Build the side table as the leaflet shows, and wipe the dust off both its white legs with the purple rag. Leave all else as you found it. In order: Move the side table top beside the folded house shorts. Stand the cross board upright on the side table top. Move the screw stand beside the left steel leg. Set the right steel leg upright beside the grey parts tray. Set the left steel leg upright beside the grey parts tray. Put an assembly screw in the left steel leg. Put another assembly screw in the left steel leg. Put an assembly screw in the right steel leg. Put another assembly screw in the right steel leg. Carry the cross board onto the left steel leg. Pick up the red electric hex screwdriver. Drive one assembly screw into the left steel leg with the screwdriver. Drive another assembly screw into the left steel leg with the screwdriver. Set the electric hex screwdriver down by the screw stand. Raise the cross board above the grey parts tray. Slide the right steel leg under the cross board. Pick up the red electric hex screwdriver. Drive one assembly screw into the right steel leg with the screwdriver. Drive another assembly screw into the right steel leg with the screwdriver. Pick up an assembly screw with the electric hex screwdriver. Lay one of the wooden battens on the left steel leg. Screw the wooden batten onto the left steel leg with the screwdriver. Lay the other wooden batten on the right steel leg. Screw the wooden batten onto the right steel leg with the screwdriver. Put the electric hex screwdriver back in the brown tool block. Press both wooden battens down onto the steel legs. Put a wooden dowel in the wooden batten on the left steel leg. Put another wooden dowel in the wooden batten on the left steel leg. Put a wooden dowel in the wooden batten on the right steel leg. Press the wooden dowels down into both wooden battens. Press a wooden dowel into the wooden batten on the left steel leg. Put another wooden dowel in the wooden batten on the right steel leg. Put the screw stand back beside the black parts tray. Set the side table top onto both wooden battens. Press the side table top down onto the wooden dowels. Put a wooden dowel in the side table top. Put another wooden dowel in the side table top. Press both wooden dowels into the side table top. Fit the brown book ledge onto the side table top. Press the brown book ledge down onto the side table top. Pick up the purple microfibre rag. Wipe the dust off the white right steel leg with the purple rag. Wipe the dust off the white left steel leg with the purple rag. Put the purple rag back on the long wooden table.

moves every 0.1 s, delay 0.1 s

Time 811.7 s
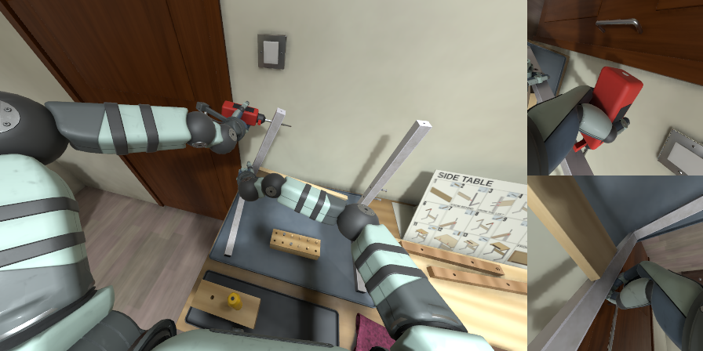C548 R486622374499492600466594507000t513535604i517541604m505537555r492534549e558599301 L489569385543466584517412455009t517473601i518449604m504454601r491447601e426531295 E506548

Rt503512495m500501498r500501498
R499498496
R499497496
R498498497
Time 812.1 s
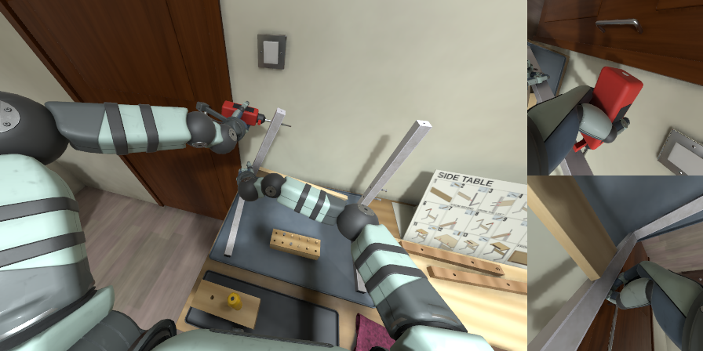C548 R485622374499492600466594507000t514536603i517541604m505538553r492535547e558599300 L489570385543466584517412455009t517473601i518449604m504454601r491447601e426531295 E506548

R498499497t502511496i499489495r499501499
R497500497
R496500498
Ri501491496
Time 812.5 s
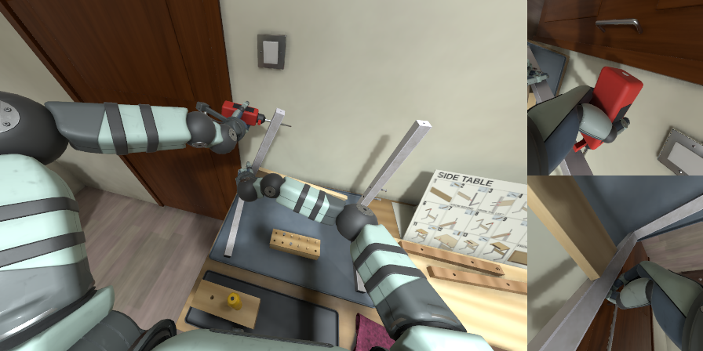C548 R485622374499492600466594508000t514535604i515540604m505538553r491536546e557599301 L489569385543466584517412455009t517473601i518449604m504454601r491447601e426531295 E506548

R497497498i502490496
R498496498
R498496498t500512495
R497497498
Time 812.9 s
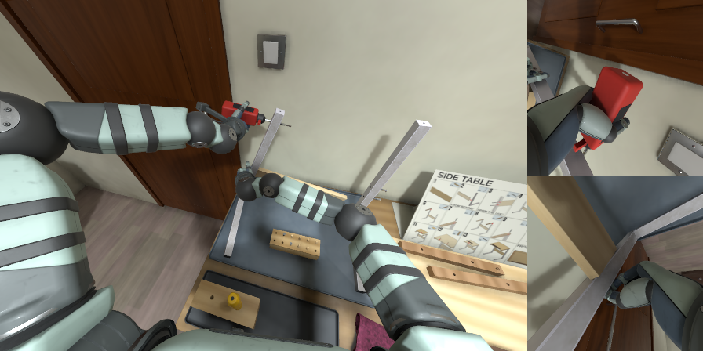C548 R484622374499492600466594507000t514535604i520541605m505538553r491536546e556599301 L489569385543466584517412455009t517473601i518449604m504454601r491447601e426531295 E506548

R497498498
R498499498i496489495
R498499498 Lt504465481
hold
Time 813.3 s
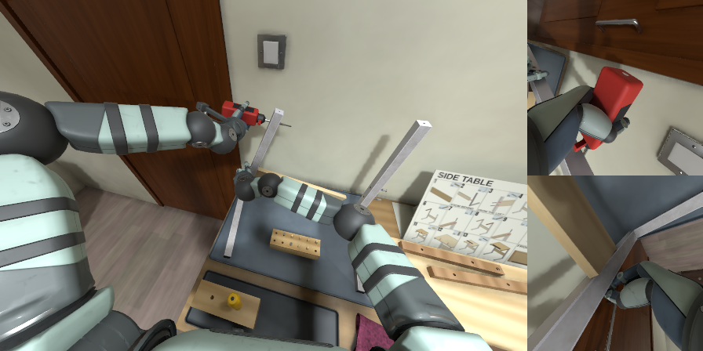C548 R483621374499492600466594507000t514536603i520541605m505538553r491536546e555599301 L489569385543466584517412455009t517473601i518449604m504454601r491447601e426531295 E506548

R499497499
R499497499
R499497499
hold
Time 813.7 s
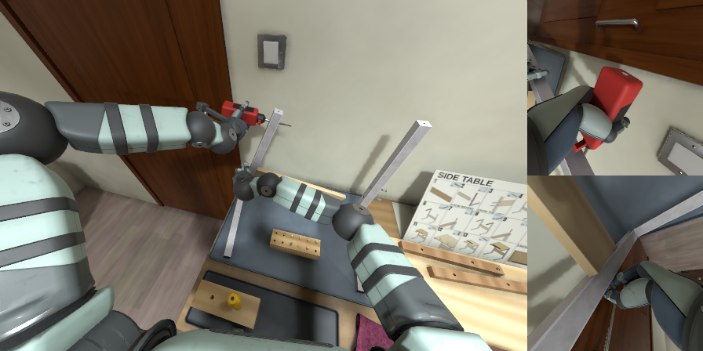C548 R482621374499492600466594507000t513536603i520541605m505538553r491536546e555599301 L489569385543466584517412455009t517473601i518449604m504454601r491447601e426531295 E506548

hold
hold
hold
hold
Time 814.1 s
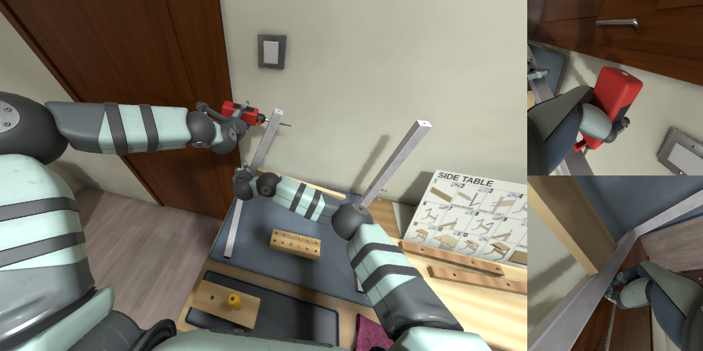C548 R482621374499492600466594507000t513536603i520540605m505538553r491536546e555599301 L489570385543466584517412455009t517473601i518449604m504454601r491447601e426531295 E506548

Rt501506498i497492496
Rt499500500i500499500
Rt500499500i500501500
hold
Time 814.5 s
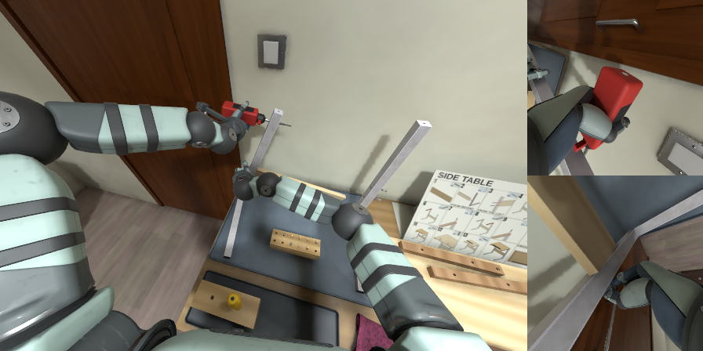C548 R482621374499492600466594507000t513535604i521542606m505538553r491536546e555599301 L489569385543466584517412455009t517473601i518449604m504454601r491447601e426531295 E506548

Rt500500499i500500499
Rt499500499i500501499
Rt499494500i497509499m500499504r500499504
Rt500488501i494516499m500500505r501497505
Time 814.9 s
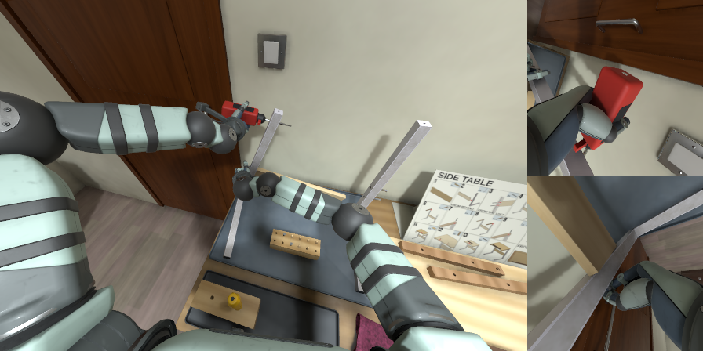C548 R482621374499492600466594507000t513533603i520542606m505538553r491536546e555599301 L489569385543466584517412455009t517473601i518449604m504454601r491447601e426531295 E506548

Rt499485501i494517498m500500505r501498506
Rt500488501i496513500m500500505r500499505
Rt500495500i497506501m500499504r500500504
hold
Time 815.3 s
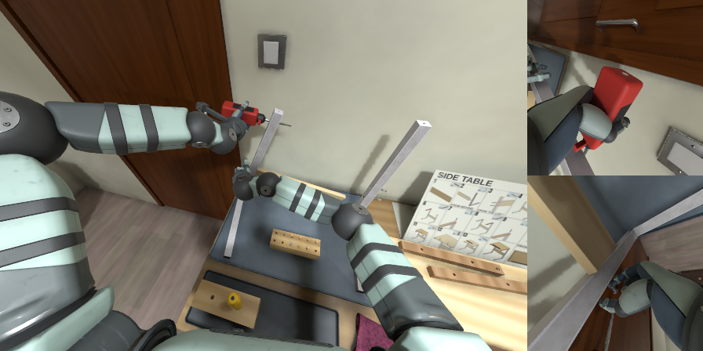C548 R482621374499492600466594508018t512518605i514560605m505537560r492533554e555599301 L489569385543465584517412455009t517473601i518449604m504454601r491447601e426532295 E506548

R501499498i499500500
Ri500499500m500500501
hold
hold
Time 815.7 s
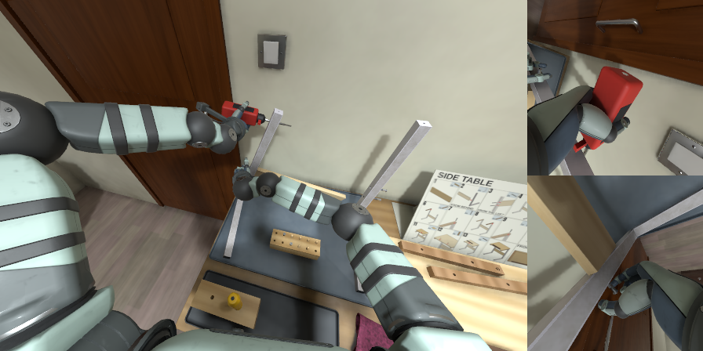C548 R482621374499492600466594507018t512518604i513561605m505536562r492533555e555599301 L489569385543466584517412455009t517473601i518449604m504454601r491447601e426532295 E506548

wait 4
R501499494
R501500489
R501500487
R501499488
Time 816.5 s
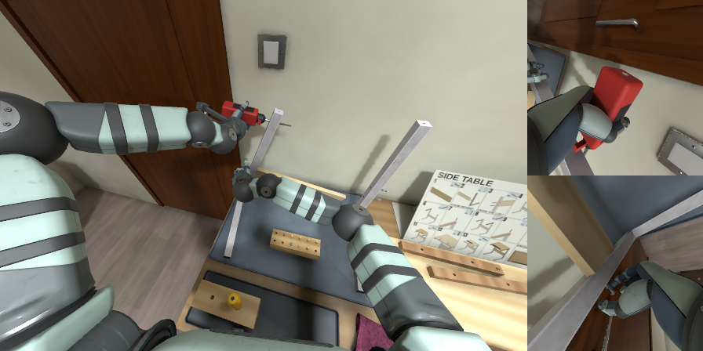C548 R482621372499492600466594507018t512518604i513561605m505536562r492533555e555600300 L489569385543466584517412455009t517473601i518449604m504454601r491447601e426531295 E506548

R502499492
hold
hold
R500499499
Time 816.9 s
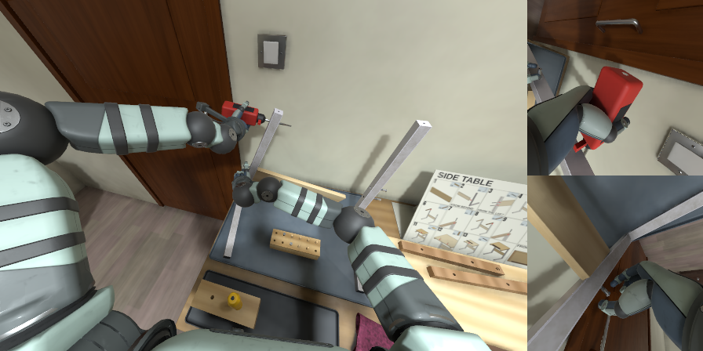C548 R482621369499492600466594507018t512518604i513561605m505536562r492533555e556601300 L489569385543465584517412455009t517473601i518449604m504454601r491447601e426532295 E506548

hold
hold
hold
R500500487
R500501475e503507497
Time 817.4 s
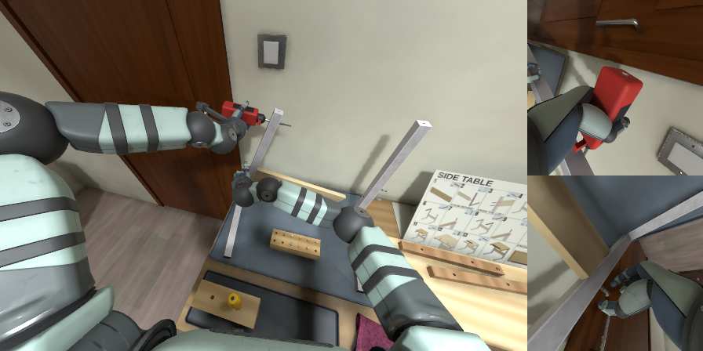C548 R482621369499492600466594508018t512518604i513561605m505536562r492533555e556602300 L489569385543466584517412455009t517473601i518449604m504454601r491447601e426532295 E506548

R500502470
R499501472
R500501483
R501499494
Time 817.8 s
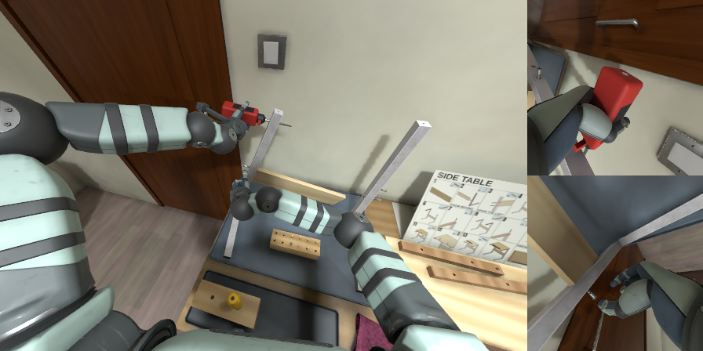C548 R482622358499492600466594507018t512518604i513561605m505536562r492533555e557606298 L489570385543465584517412455009t517473601i518449604m504454601r491447601e426532295 E506548

R501499499
hold
hold
Rt500497501i500504501m500500504r500500501
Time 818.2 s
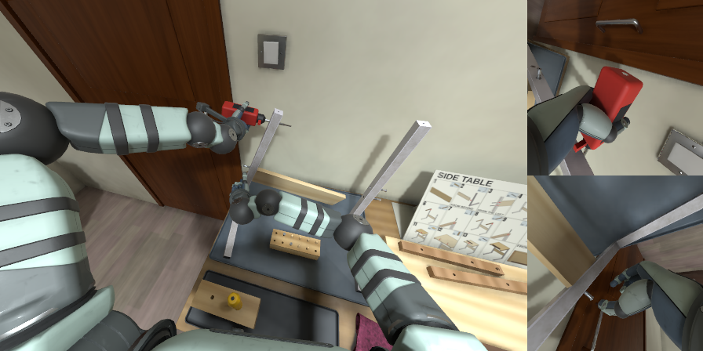C548 R482623357499492600466594507018t512518604i513561605m505536562r492533555e557607298 L489570385543466584517412455009t517473601i518449604m504454601r491447601e426532295 E506548

Rt500488501i501514501m499504519r500499511
Rt500479501i503522500m498524537r499510534
Rt500476498i504523498m498544536r498535545
Rt500483497i504515497m499544521r498557532
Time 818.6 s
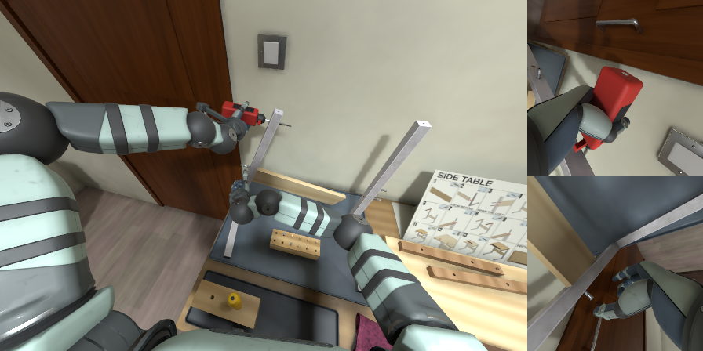C548 R482623357499492600466594507059t512499605i515583606m503557599r491542590e557607298 L489570385543466584517412455009t517473601i518449604m504454601r491447601e426532295 E506548

Rm500531506r499543513
Rm500515500r500524500
Rm500507500r500509498
Rr500505499
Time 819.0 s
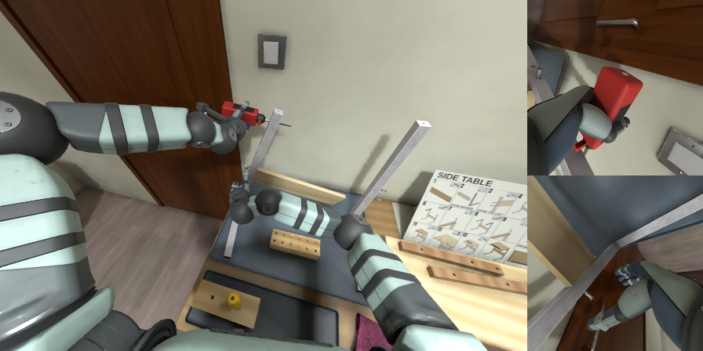C548 R482623357499492600466594507081t512490603i518589604m503588605r490587603e557607298 L489570385543466584517412455009t517473601i518449604m504454601r491447601e426532295 E506548

R501499498
hold
R501499498501499499500t500509502i500492502m500497500r500497500 L501498498
R502498498502498498500t500512502i500489502m500494500r500493500 L501498495
R505497497503495494500t500514501i500487501m500491500r500490500 L500498494
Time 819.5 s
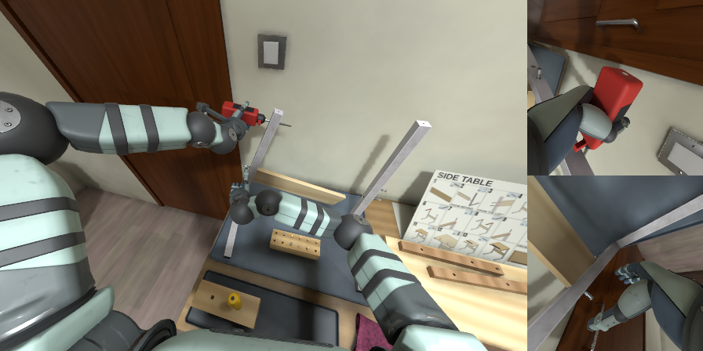C548 R482623357498491600466594508081t512492603i518588604m503589605r490590602e557607298 L489570385543466584517412455009t517473601i518449604m504454601r491447601e426532295 E506548

R509496494506490488500t500512500i500489500m500490500r500490500
R513494492509486484500t500511500i500490500m500489500r500490500
R516493492511484481500t500505500i500491500m500489500r500489500 L502499498
R516493492512483480500t500505500i500496500m500489500r500489500
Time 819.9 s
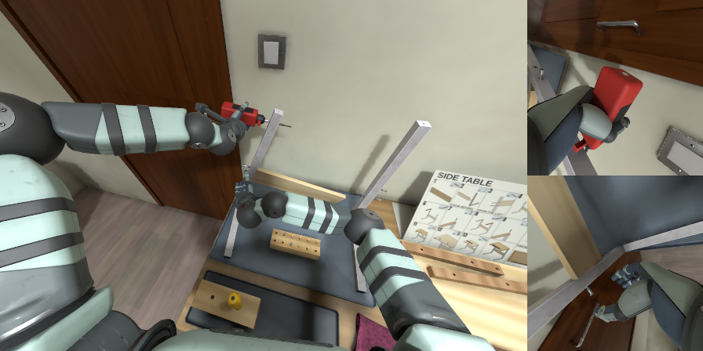C548 R485621354479483596483598514051t512509605i518570606m503575605r490575602e567597300 L488569384543465584517412455009t518473601i518449604m504454601r491447601e425531295 E506548

R516493492512482480500i500497500m500495500r500495500
R516492492511482479500t500499500i500499500r500496500
R515492493511483479500t501507499i500494499m500499499
R515492496512483479500t500499500i500499500m500499500r500499500
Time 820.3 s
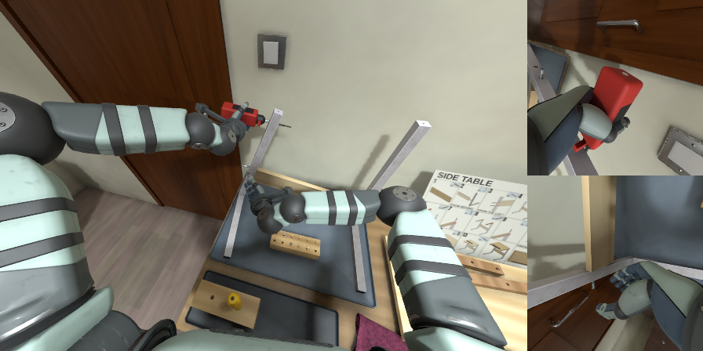C548 R490618351452478585505596528043t512512605i518567606m503568605r490568602e575581301 L488570384543465584517412455009t518473601i518449604m504454601r491447601e425531294 E506548

R516492500511484478500t500503500i500498500m500498500
R517493503511485476500t500499500i500502500
R517494506511487476500 Lt505465481i496532484r500506498
R517494507511487476500t500499500
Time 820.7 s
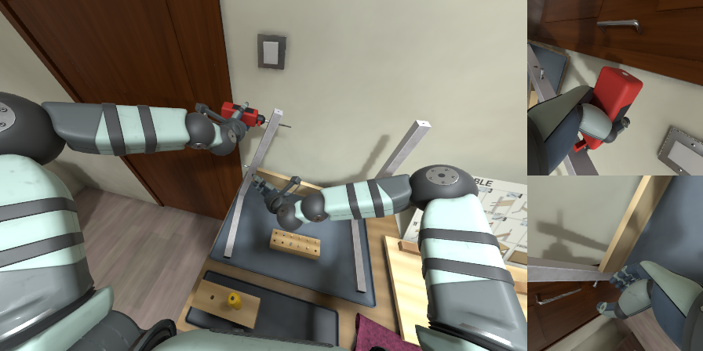C548 R497615351424487564529581550039t513514604i518565605m503566605r490566602e582560297 L488570384543465584517412455009t518473601i518449604m504454601r491447601e425531295 E506548

R517493508511487475500
R517492508511487475500
R516493508511487475500
R516493508511488475500
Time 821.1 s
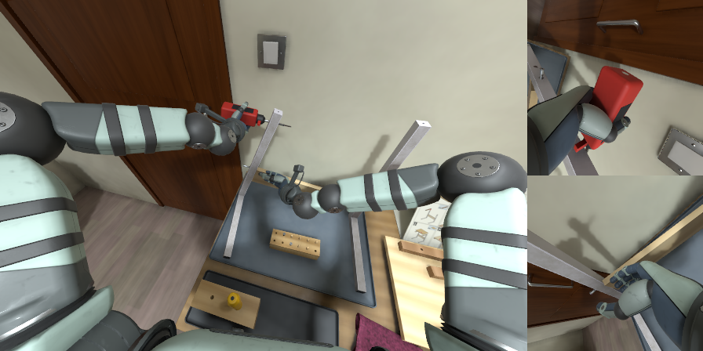C548 R504613354412509547543557569040t513513604i518566605m503566605r490566602e584550293 L488570384543466584517412455009t519473601i519449604m504454601r491447601e425531295 E506548

R515493508511488476500
R514496509511487476500
R513502511511485476500
R510508512511484477500
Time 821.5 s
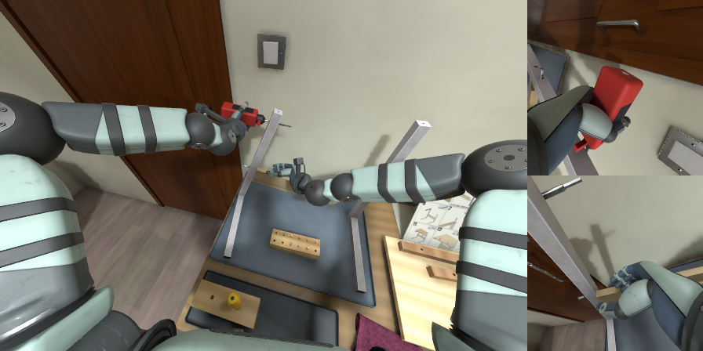C548 R510612358412531535545531584040t513513604i518566605m503566605r490566602e584544290 L488570384543465584517412455009t519473601i519449604m504454601r491447601e425531295 E506548

R508514513511484478500
R506517513510483479500
R505517513509484480500
R504514510507487483500
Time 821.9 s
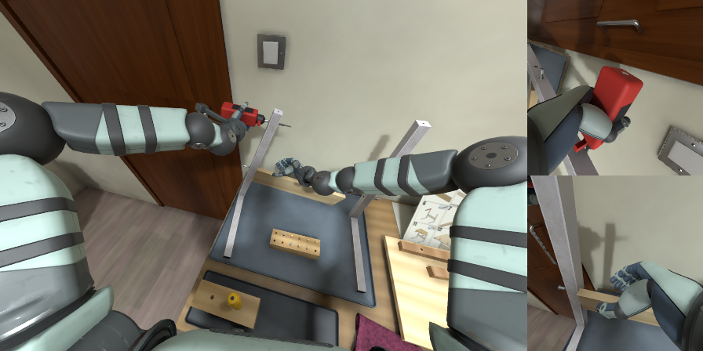C548 R514620364421558519525502597040t513513604i518566605m503566605r490566602e579545293 L488570384543466584517412455009t519473601i519449604m504454601r491447601e425531294 E506548

R502509506505491489500
R501504502503496495500
R501501500501499498500
hold
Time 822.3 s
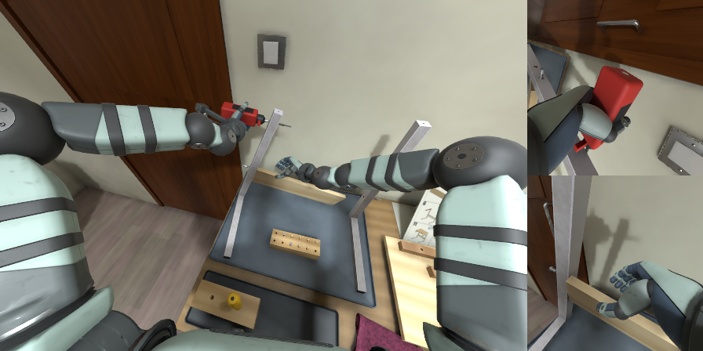C548 R515624367428567515513493599040t513513604i518566605m503566605r490566602e577546294 L488570384543466584517412455009t519473601i519449604m504454601r491447601e425531294 E506548

hold
hold
hold
Lt503465482i496531485
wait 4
L500499499
hold
hold
hold
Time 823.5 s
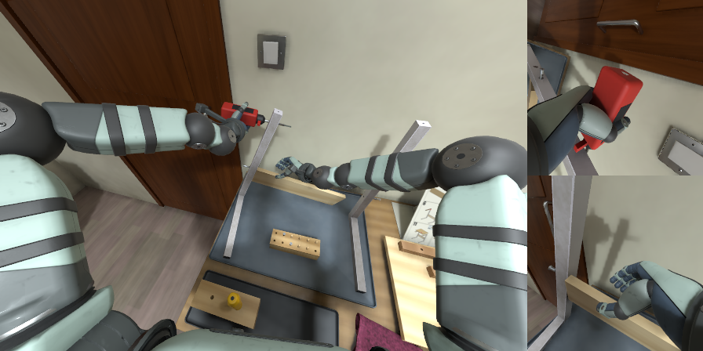C548 R515624367428568515513493599040t513513604i518566605m503566605r490566602e577546294 L488570384543466584517412455009t518473601i519449604m504454601r490447601e425531294 E506548

R498500499
R495502499
R490507500500499501500
R486511501499499501500
R485512502
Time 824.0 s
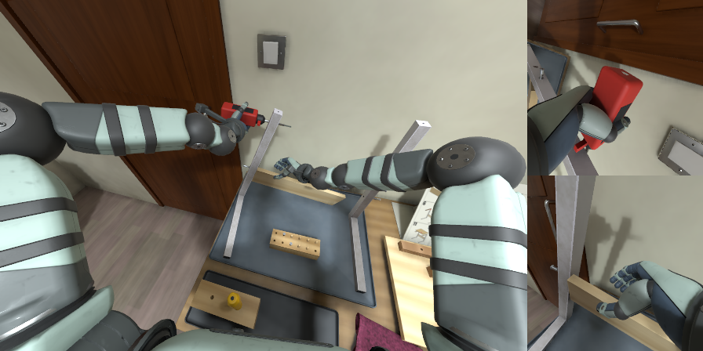C548 R513626367427567514513493599040t513513604i518566605m503566605r490566602e576548296 L488570384543466584517412455009t518473601i519449604m504454601r490447601e425531295 E506548

R486511502
R487511501
R488511500
R488510500 L501498499
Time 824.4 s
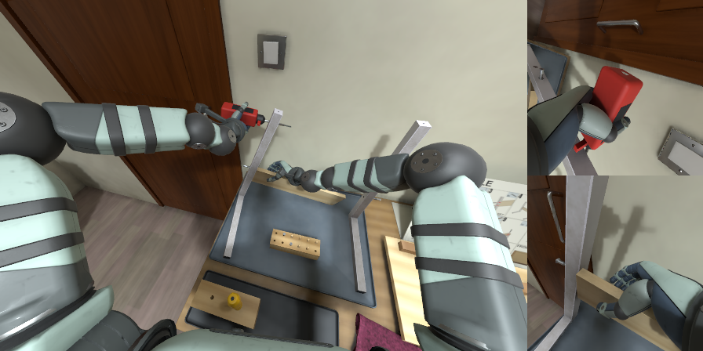C548 R506632369427567513512494599040t513513604i518566605m503566605r490566602e570553299 L488570384543466584517412455009t518473601i519449604m504454601r490447601e425531294 E506548

R490508501
R493506500
R497503499
R499500499 Lt502465481i496532484r500505499
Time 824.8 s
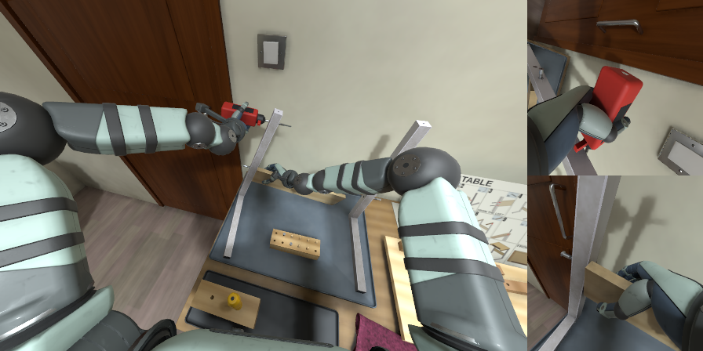C548 R502636369427567513512494599040t513513604i518566605m503566605r490566602e567556301 L488570384543466584517412455009t518473601i519449604m504454601r490447601e425531294 E506548

hold
hold
Rt500502500i500498500m500498500r500498500
Rt500505500i500495500m500495500r500495500
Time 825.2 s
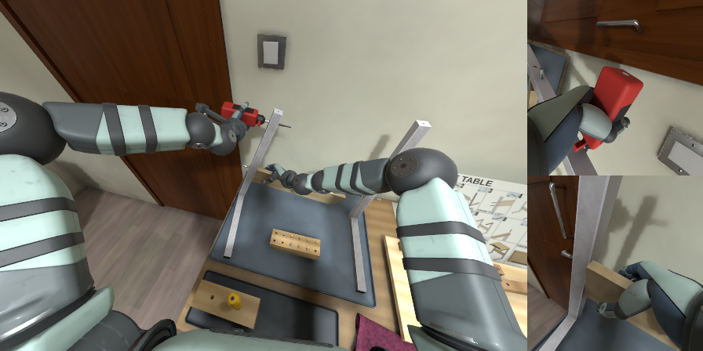C548 R502636369427567513512494599040t513513604i518566605m503566605r490566602e567556301 L488570384543466584517412455009t517473601i519449604m504454601r490446601e425531295 E506548

Rr500495500
Rt500504500i500495500m500495500r500495500
Rt500504500i500496500m500495500r500495500
Rt500504500i500496500m500495500r500495500
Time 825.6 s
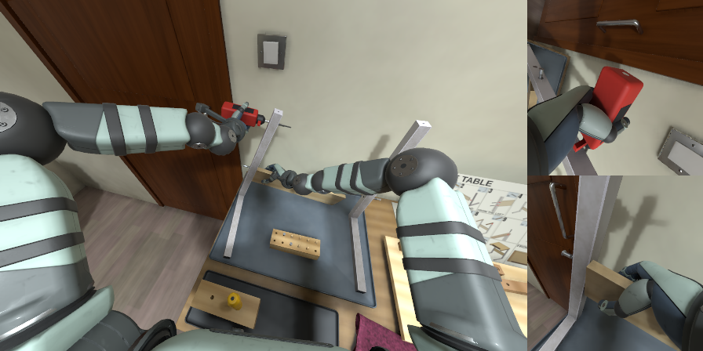C548 R502636369427567513512494599028t513519604i518559605m503559605r490560602e567556301 L488570384543466584517412455009t517473601i519449604m504454601r490446601e425531295 E506548

Rt500504500i500496500m500495500r500495500
Rt500504500i500496500m500495500r500495500
Rt500504500i500496500m500495500r500495500
Rt500504500i500496500m500495500r500495500
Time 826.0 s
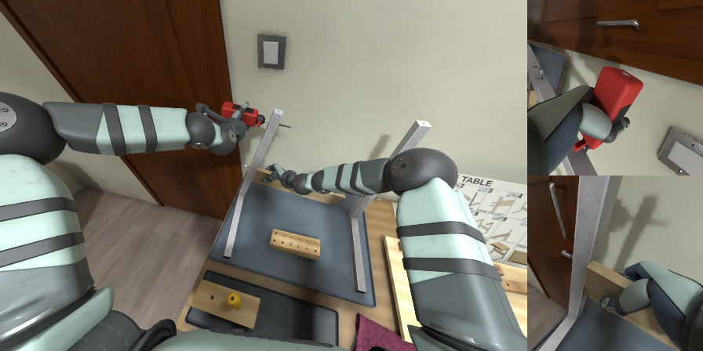C548 R502636369427567513512494599018t513523605i518554605m503553605r490553602e567556301 L488570384543466584517412455009t517473601i519449604m504454601r490446601e425531295 E506548

Rt500504500i500495500m500495500r500495500
Rt500499500i500495500m500497500r500494500
Rt500499500i500495500m500500499r500500499
Ri500495500m500501499
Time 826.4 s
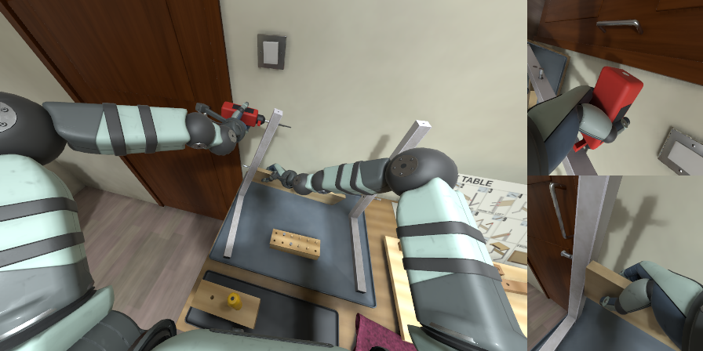C548 R502635370427567513512494599015t513523605i518549606m503550606r489550603e567556301 L488570384543466584517412455009t517473601i519449604m504454601r490446601e425531294 E506548

Rt501513497i500495498m500496499r500497499
Rt503533486i499485492m501490496r500496499
Rt507545472i498475485m501485493r501494498
Rt508546467i498473483m501484491r501492497
